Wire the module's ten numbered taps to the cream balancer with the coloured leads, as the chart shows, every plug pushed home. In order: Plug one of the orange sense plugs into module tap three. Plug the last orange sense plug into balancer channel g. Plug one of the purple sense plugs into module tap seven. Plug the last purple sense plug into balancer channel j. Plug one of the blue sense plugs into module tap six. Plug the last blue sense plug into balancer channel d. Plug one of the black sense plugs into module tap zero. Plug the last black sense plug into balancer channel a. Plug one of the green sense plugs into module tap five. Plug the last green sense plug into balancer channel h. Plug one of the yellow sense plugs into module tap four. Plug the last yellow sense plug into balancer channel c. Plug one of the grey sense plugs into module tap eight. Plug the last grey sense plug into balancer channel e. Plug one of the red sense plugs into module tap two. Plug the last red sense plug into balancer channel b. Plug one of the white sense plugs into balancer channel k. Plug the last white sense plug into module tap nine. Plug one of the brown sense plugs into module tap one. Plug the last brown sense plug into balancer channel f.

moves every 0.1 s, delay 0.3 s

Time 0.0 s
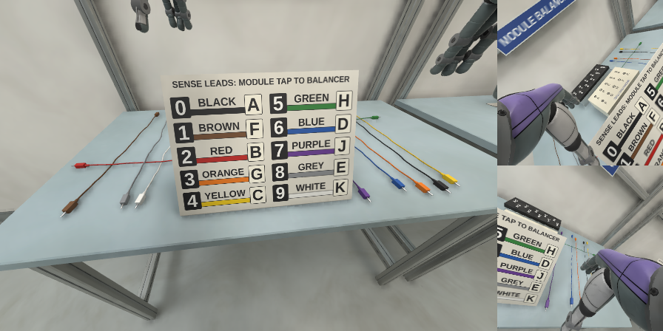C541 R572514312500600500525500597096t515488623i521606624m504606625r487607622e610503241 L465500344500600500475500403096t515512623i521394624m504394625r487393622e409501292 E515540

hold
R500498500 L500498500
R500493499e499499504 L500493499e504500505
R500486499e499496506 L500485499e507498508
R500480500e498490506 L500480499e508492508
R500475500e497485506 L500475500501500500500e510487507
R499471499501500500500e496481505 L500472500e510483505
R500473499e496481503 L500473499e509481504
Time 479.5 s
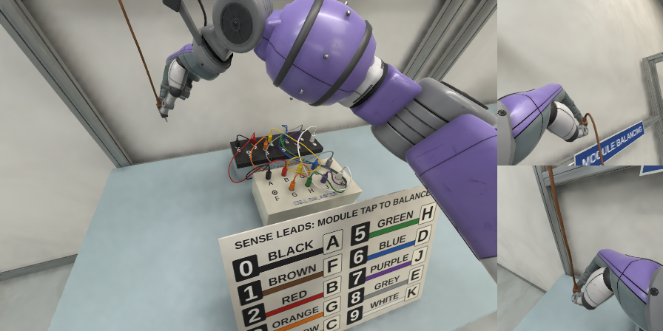C546 R456541333444577469453501588001t515534624i516556626m507544564r490542556e561533303 L450427343564558550501565424001t515464625i516441625m506455563r490457555e408482269 E500546

hold
hold
hold
hold
hold
hold
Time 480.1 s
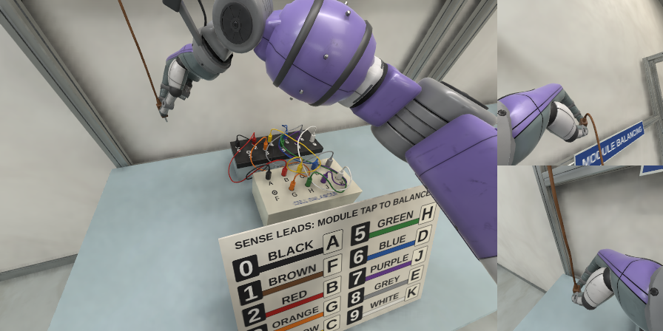C546 R456541333444577469453501588002t515534624i516557626m507545563r490543556e561533303 L450427343564558550501565424001t515464624i516441625m506455563r490457555e408482269 E500546

R508500503500503500500 L496505501498499500500
R518500506500507500500 L491510503496499500500
R531501511500512500500 L484518505494498499500
R541501515500516500500 L480524507492497499500
R546500518500518500500 L477528508490497499500
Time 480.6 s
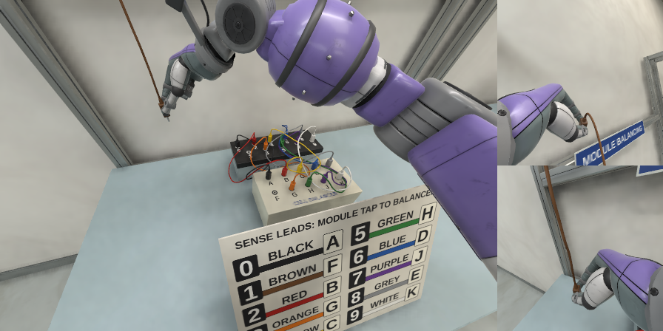C546 R459541334443577472457501590002t515534624i516557626m507545563r490543556e564533303 L449429343564559549501563422001t515464624i516441625m506455563r490457555e407482269 E500546

R546500518500518500500 L477528507490497499500
R547500518500519500500 L475529507490496499500
R546500518500518500500 L476529508490496499500
R543497517500517500500 L479532510490497499500e489510497
R540494517500515500500 L484536511489497499500
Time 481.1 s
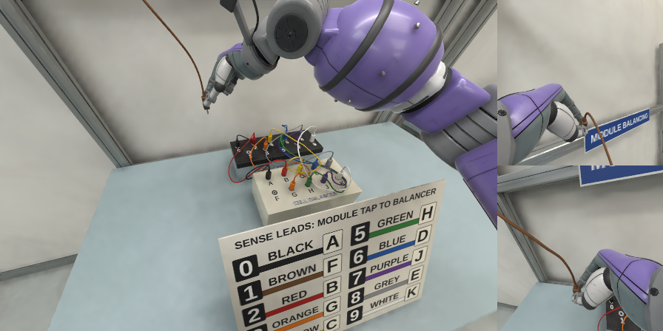C546 R481542343436577491487500599002t515534624i516557626m507545563r490543556e581533297 L437442347563565542507549413001t515464624i516441625m506455563r490457555e401488268 E500546

R534489516500512500500 L490542513489496499500
R530487516500509500500 L494548516488496499500
R529484516500508499500 L497550517488496499500
R529483515500508499500 L498551517488496499500
R528483515500508500500 L498549517489496499500e493517500
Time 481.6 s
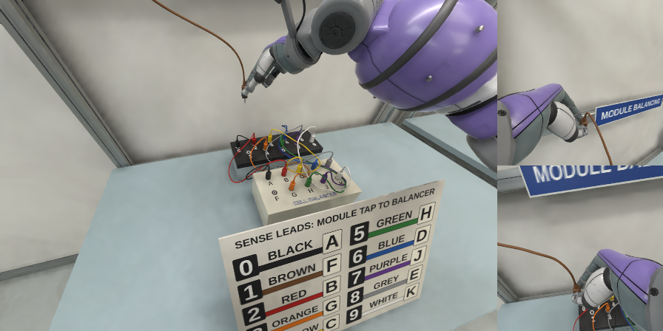C546 R501538353436576507511500599002t515534624i516557626m507545563r490543556e591532292 L430463353562571533514532406001t515464624i516441625m506455563r490457555e395497269 E500546

R528484514500508500500 L498549516489496498500
R529484515500509500500 L497550516488496498500
R527485514500508500500 L498550517489496499500
R519490509500505500500 L503550515490497499500
R509499500501500500500 L510547511492497499500e497514503
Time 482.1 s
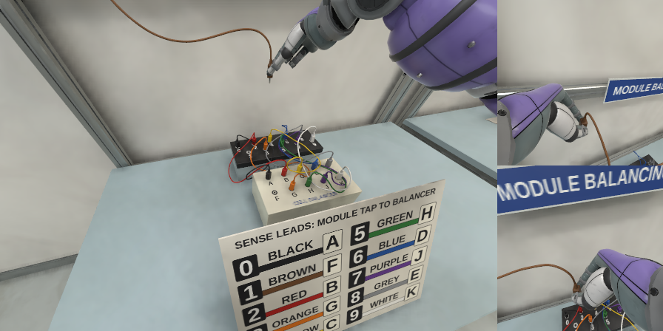C546 R514530360438577515524500597002t515534624i516557626m507545563r490543556e594528289 L429486360562575524521513403001t515463624i516441625m506455563r490457555e392504270 E500546

R494510488501494500500 L519544506e494514499
R481521477500489500500 L527542502499500500500t503486495e493514498
R473526472500486500500 L532542501500501500500
R473528472500485500500 L532542501
R472527471500484500500 L533542501500501500500
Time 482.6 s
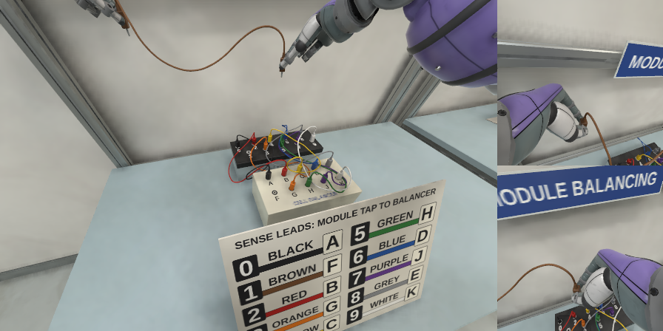C546 R519530360437576516524500597002t515534624i516557626m507545563r490543556e597527287 L434511366562576517526500403001t515463624i516441625m506455563r490457555e390512272 E500546

R474526472499485500500e502511498 L531540500500502500500
R479521478499488500500 L525532500
R485514485500492500500 L517522500
R492507492500496500500 L508511500
hold
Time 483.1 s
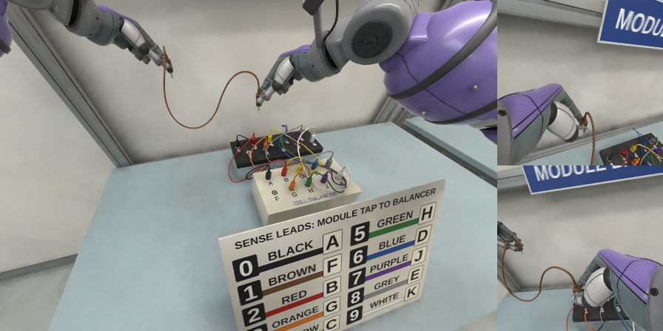C546 R505543345436577499499500600002t515534624i516557626m507545563r490543556e598534286 L450532366562577515524500403001t515463624i516441625m506455563r490457555e389519272 E500546

hold
L500500500
hold
hold
hold
hold
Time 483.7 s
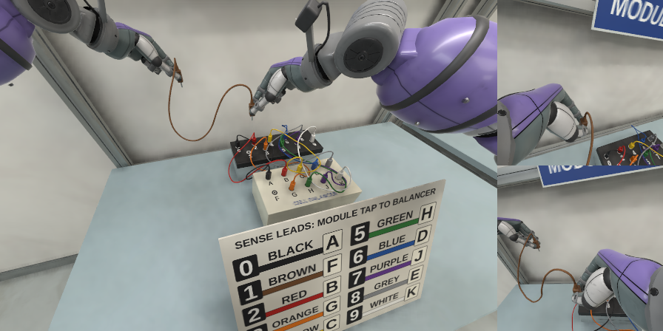C546 R502546342436577496494500600002t515534624i516557626m507545563r490543556e598536286 L453537366563577515524500403001t515463624i516441625m506455563r490457555e390521273 E500546

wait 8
B500498501
B500495503
B501491506
B501487509
B501484512
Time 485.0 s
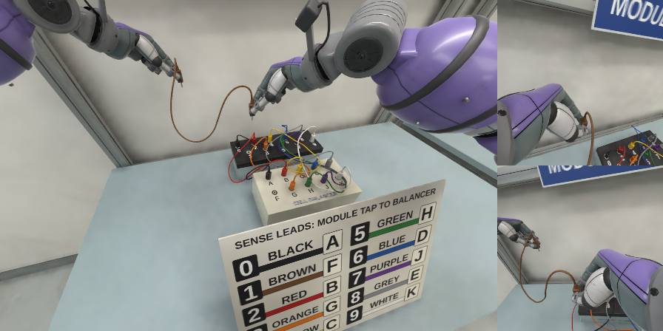C546 R502546342436577496494500600002t515534624i516557626m507545563r490543556e598536286 L454537366563577515524500403001t515463624i516441625m506455563r490457555e390521273 E500546

B501480515
B502476518
B502473520
B502469522
B502467524
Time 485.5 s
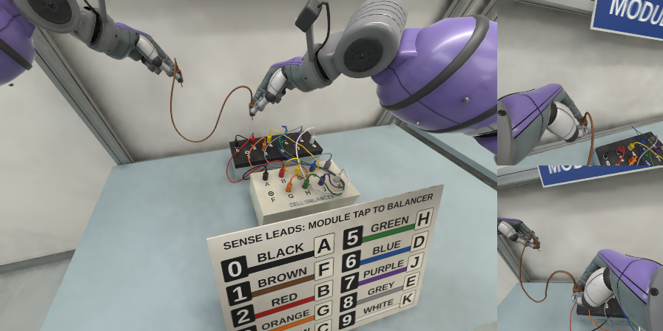C546 R502546342436577496494500600002t515534624i516557626m507545563r490543556e598536286 L454537366563576515524500403001t515463624i516441625m506455563r490457555e390521273 E500546

B503465525
B503463527
B503461528
B503460529
B503459530
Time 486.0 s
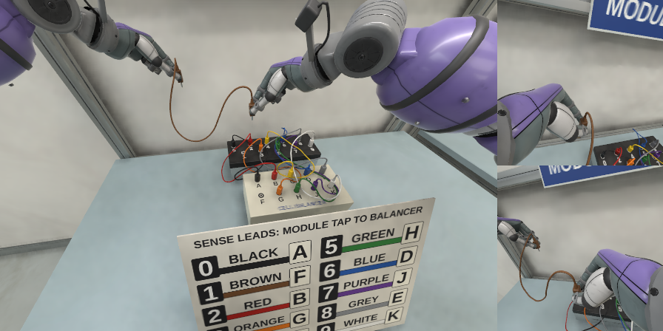C546 R502546342436577496494500600002t515534624i516557626m507545563r490543556e598536286 L454536366563576515524500403001t515463624i516441625m506455563r490457555e390521274 E500546

B503460529
B503460529
B503462528
B503462528
B503464527
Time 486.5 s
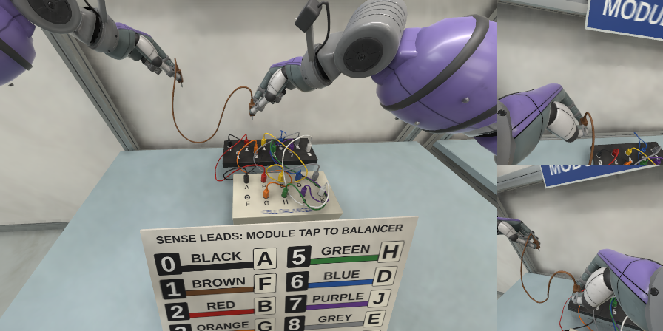C546 R502546342436577496494500600002t515534624i516557626m507545563r490543556e598536286 L454536366563577515524500403001t515463624i516441625m506455563r490457555e390521274 E500546

B503465526
Lt501486496i503515495 B502468523
B502470522
B502473520
B502476517
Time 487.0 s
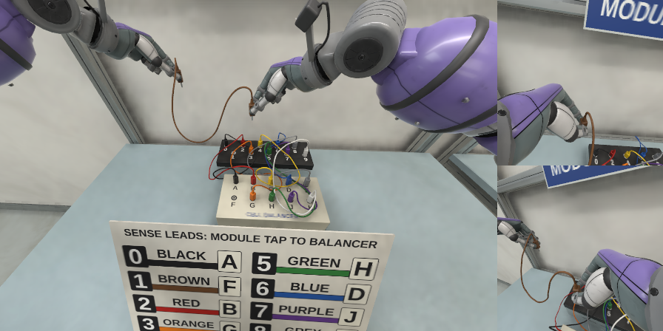C546 R502546342436577496494500600002t515534624i516557626m507545563r490543556e599536287 L453536366563577515524500403001t515463624i516441625m506455563r490457555e391521273 E500546

B501481514
L499500500 B501485511
B501488509
B500492506
hold
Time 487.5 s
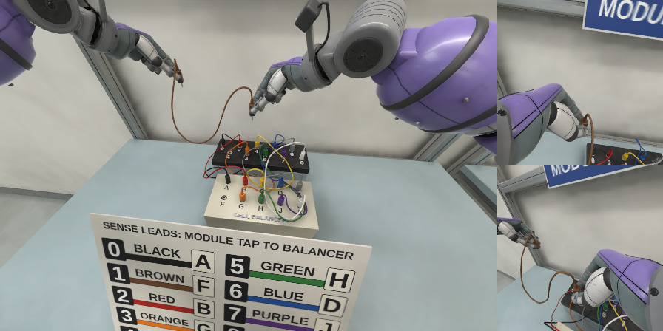C546 R502546342436577496494500600002t515534624i516557626m507545563r490543556e598536286 L453536366562577515524500403001t515464625i517441625m506455563r490457555e390521273 E500546

Lt503486495
hold
hold
hold
hold
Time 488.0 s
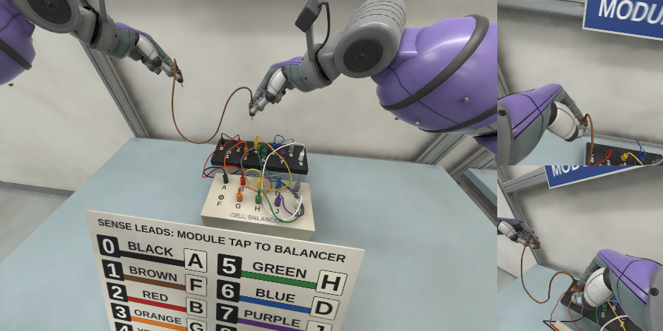C546 R502546342436577496494500600002t515534624i516557626m507545563r490543556e598536286 L454536366563577515524500403001t515464625i517441625m506455563r490457555e390521273 E500546

hold
hold
hold
hold
R496505495500497500500 L506507500
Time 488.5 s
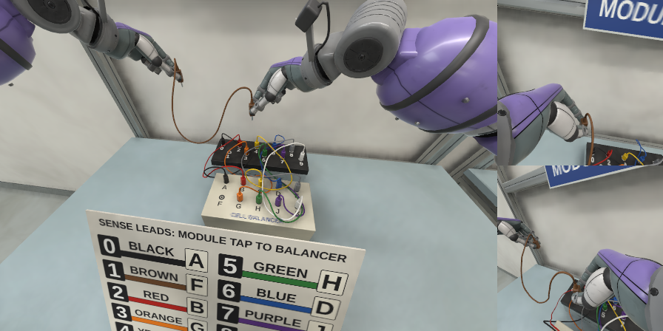C546 R502546342436577496494500600002t515534624i516557626m507545563r490543556e598536286 L454536366563577515524500403001t515464625i517441625m506455563r490457555e390521273 E500546

R490510489500494500500 L513516499
R482519481500490500500 L523529499500501500500
R476524476500487500500 L530537499
R472528472500485500500 L534543499500501500500
R472527472500485500500 L534543499500501500500
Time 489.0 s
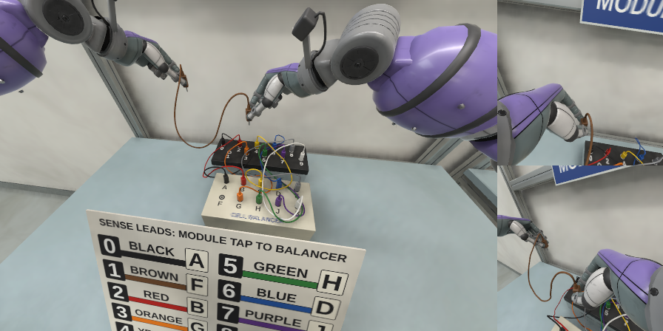C546 R500549339436577492488500599002t515534624i516557626m507545563r490543556e598537286 L457541366562577515524500403001t515464625i517441625m506455563r490457555e390522274 E500546

R473528471500485500500 L534543499t504486495e513514515
R474529472500486501500 L533544499500501500500e515515515
R480532479499490501500 L525543499e512517511
R488535488500494500500 L515541499e508519506
R494541494500496500500 L507544499e505522503
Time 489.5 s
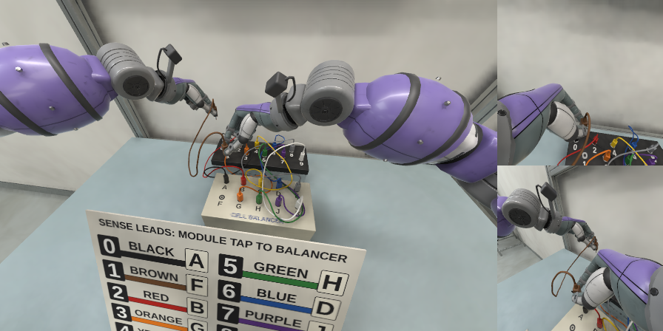C546 R486563323441577476462500593002t515534624i516557626m507545563r490543556e594545288 L475563365563577514522500402001t516464625i517441625m506455563r490457555e395529280 E500546

R498538498 L502540500e503520501
R500533499 L500533500
R501522500 L500521500
R501511501 L499510500
hold
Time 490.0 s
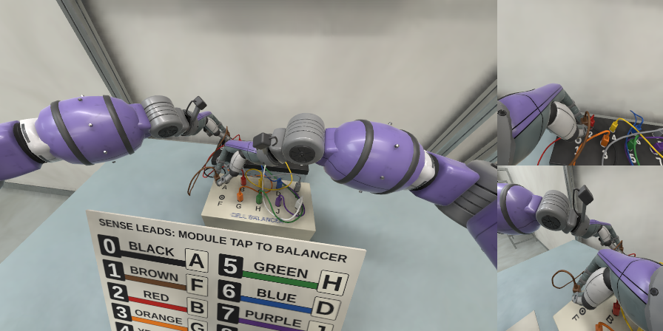C546 R481583318443576471454500589002t515534624i516557626m507545563r490543556e591557286 L480586365563577513521500402001t517464625i517441626m506455563r490457555e400541284 E500546

R500500500
Ri503484494
hold
hold
Lt501486495
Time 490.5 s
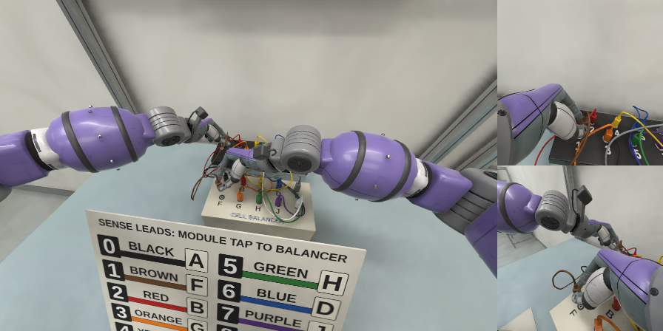C546 R481586318442576471454500589002t515534624i516557626m507545563r490543556e591558285 L480588365563577514521500402001t517464625i517441626m506455563r490457555e400542284 E500546

hold
hold
hold
R500507500 L499506503
R500514501 L499512505
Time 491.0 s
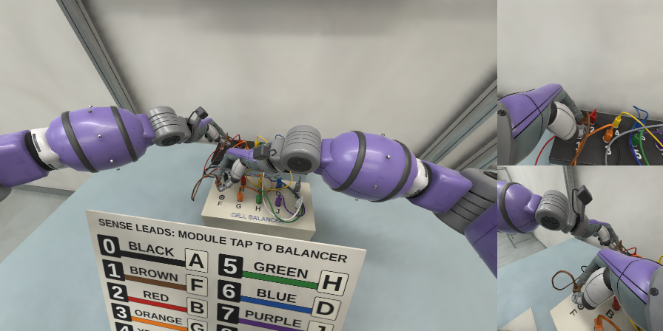C546 R481586318443576471454500589002t515534624i517556626m507545563r490543556e591558285 L480588365563577514521500402001t516464624i517441626m506455563r490457555e400542284 E500546

R500515501 L499515504
R500511500 L500512501t500485495i501514495
R500509499 L500509500
R500507500 L500506500
R501506500 L500505500
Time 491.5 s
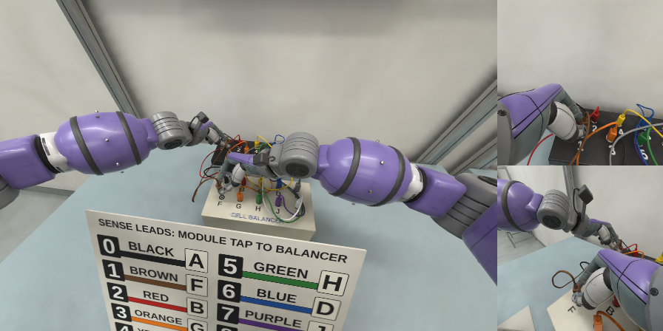C546 R481591318443576471454500589002t515534624i517556626m507545563r490543556e591561284 L480593367563577513521500402001t516464624i517441625m506455563r490457555e401545284 E500546

R501505500 L500505500
R500504500
hold
R500502500499501500500
hold
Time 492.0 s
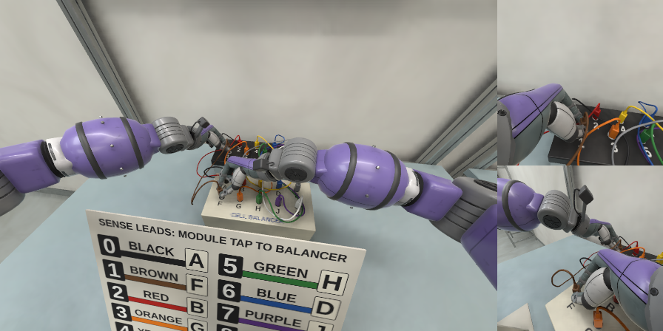C546 R481593319443577471454499589002t516534624i517556626m507545563r490543556e591562284 L480595367563577514521500402001t515463624i516441625m506455563r490457555e401546284 E500546

hold
Rt501518494i503482493 Lt502482493i503517493
Rt502526489i505473487m500500501 Lt503473488i505525488m500500501r500500501
R500504500t502528488i504472486 L500504500t503472487i505527487
R500505500 L500506499
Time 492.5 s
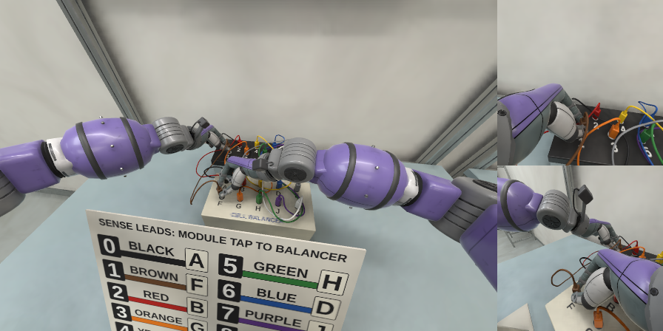C546 R481593319443577471455500589002t516534624i517556626m507545563r490543556e590562284 L480595367563577514521500402001t515463624i516441625m506455563r490457555e401546284 E500546

R501506499i505472486 L500507499
hold
R501505499
L500504499
hold
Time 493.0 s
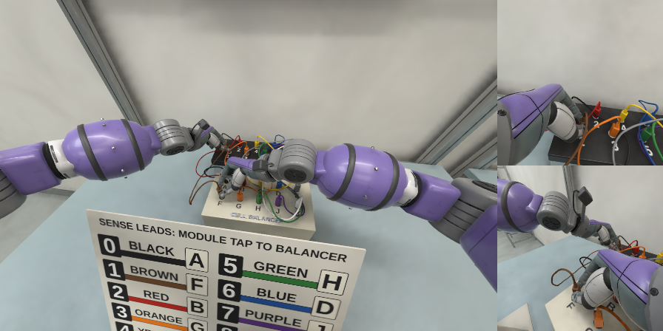C546 R481594319443577471455500589001t516535624i516556626m507545563r490543556e591562284 L480597367563576514521500402000t515463624i516441625m506455563r490457556e401547284 E500546

hold
L500503500
L500502500
R501504499 L500504499
R501506498 L501505498
R500506498 L501506499
R499506499 L502506500
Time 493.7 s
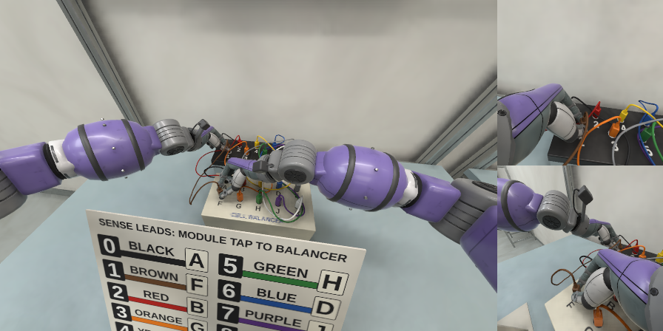C546 R481594319443577471455500589001t516535624i517556626m507545563r490543556e591562284 L480596367563576514521500402000t515463624i516441625m506455563r490457556e401547284 E500546

R499506501 L500506501
R500506502 L498506501
R501506501
R502507500 L498507499
R502509499 L499509498
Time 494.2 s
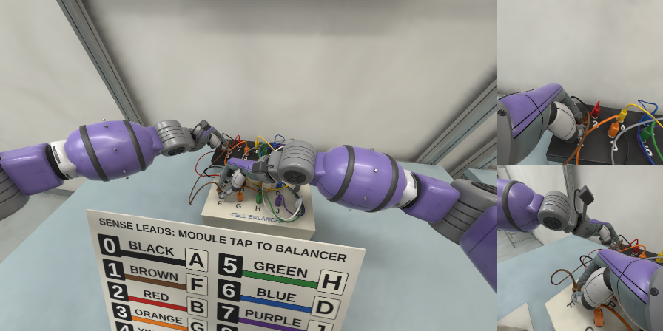C546 R481595319442576471455499589001t516534624i517556626m507545563r490543556e590562284 L480597367563576514521501402000t515463624i516441625m506455563r490457556e402547284 E500546

R501511499 L500512498
R500513499 L500515499
R500515499 L500517499
L500516499
R501514499
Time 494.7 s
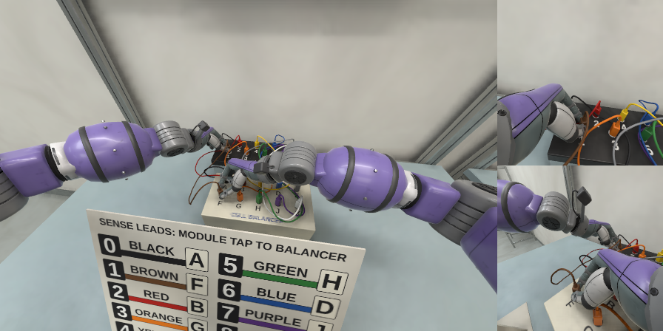C546 R481595319442576471454499589001t517535624i517556626m507545563r490543556e591563284 L480598367563576515521501402000t516462624i516441625m506455563r490457556e402548284 E500546

hold
hold
hold
R500508500 L499506500e501496502
R500504501m500500499 L499501501
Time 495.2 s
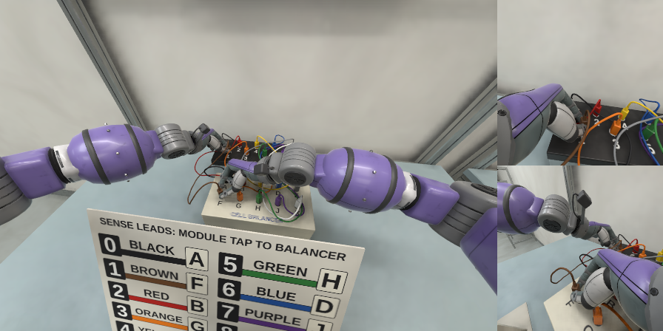C546 R481596319442576472454498589001t518535624i517556626m507545563r490543556e591563284 L480599367563576515521502402000t517462624i516441625m506455563r490457556e402549284 E500546

R500503501t499520493i503480491m500500502r500499502 L499501501
Rt498506498i500495497m500499506r500498506 L499501500
Rt497497500i498506499m500500507r500499507
Rt497495500i498508500m500499504r500500507
Ri499508500m500500502r500499507
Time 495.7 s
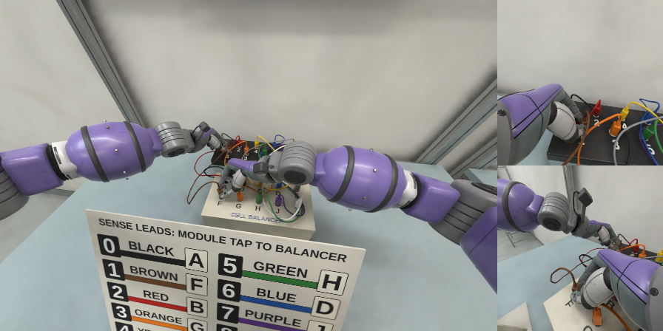C546 R481595319443577471454499589001t518534624i517556626m507545563r490543556e591563284 L480598367563576514521500402000t516463624i516441625m506455563r490457556e402547284 E500546

Rt498497500i499504500m499500502r500499506
Ri500501500r500499504
R500501500m500500503
R500499499
R501496499t500502500i500498500m500500503r500500499
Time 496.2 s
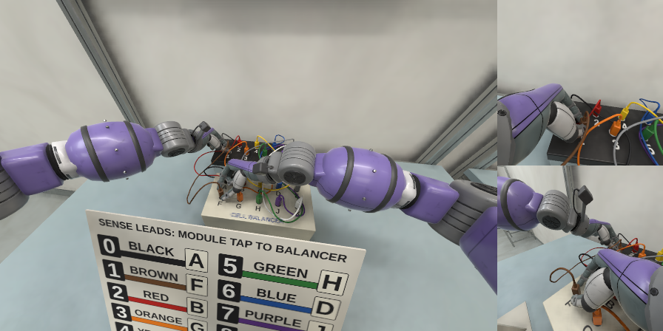C546 R481596319443577471455500589010t514529624i515564625m506544571r490540568e590563283 L480598367563577514521500402000t516462624i516441625m506455563r490457556e402547284 E500546

R501497499t500505500i500496500r500500497
Rt501505500i500496500
Rt501504500i501496500
R500500500500500500500t500504500i500496500
Rt500499500i500496500
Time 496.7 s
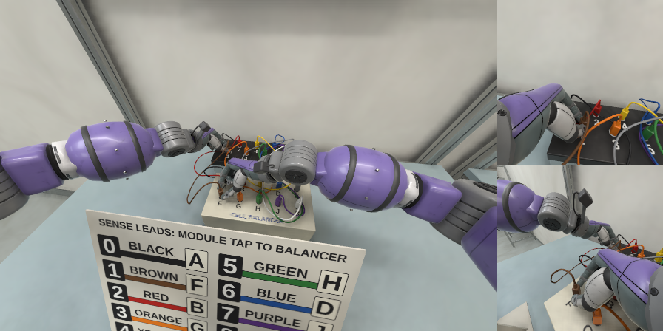C546 R482595318443577471455500589005t515532624i515561625m506544574r490540567e591562283 L480598367563577514521500402000t516462624i516441625m506455563r490457556e402547284 E500546

Rt500504499i500496499
Rt502516495i503485495m500500497r500501498
Rt503527490i504476489r500500497
Rt504529488i505473487m500500497r500500497
Rm500500497r500500497
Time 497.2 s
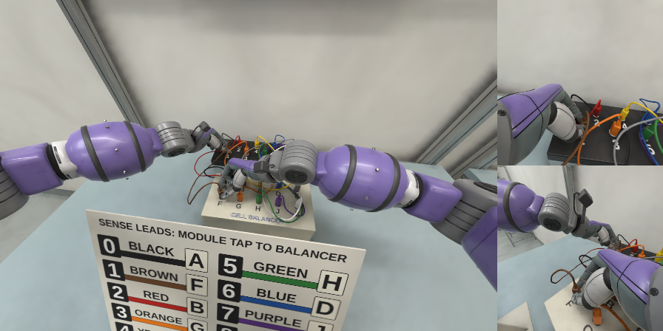C546 R482595318443577471455500589002t515534624i516558625m506544574r490540566e591562283 L480598367563577514521500402000t516462624i516441625m506455563r490457556e402547284 E500546

Rm500500497r500500497
Rm500500497r500500497
Rt504528488m500500497r500500497
hold
Ri505473487m500500497r500501497
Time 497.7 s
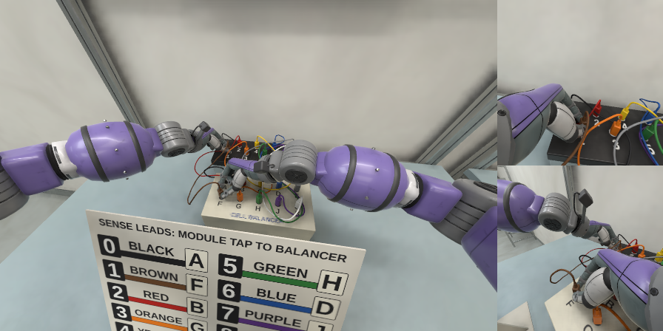C546 R482595318443577471454500589000t514536624i516557625m506544569r490541561e591562283 L480598367563577514521500402000t516462624i516441625m506455563r490457556e402547284 E500546

hold
R501501500m500500497r500501498
R501503499
R501505498m500501498r500501498
hold
R499505500
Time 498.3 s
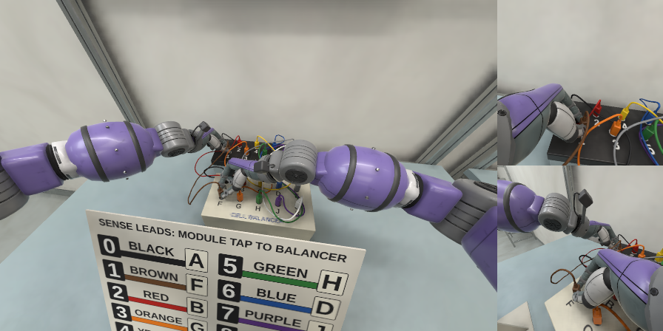C546 R482595318443577471454500589000t514536624i516557625m506544564r490542557e591562283 L480598367563577514521500402000t516462624i516441625m506455563r490457556e402547284 E500546

R499505501
R500505501
R502505501
R502506500
R502508499
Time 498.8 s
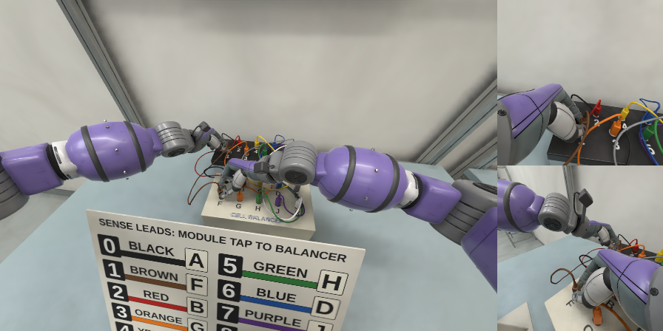C546 R482595319442576471454500589000t515536624i516557625m506545563r490543556e591562283 L480598367563577514521500402000t516462624i516441625m506455563r490457556e402547285 E500546

R501510498
R501513498
R500515499
hold
R501511499
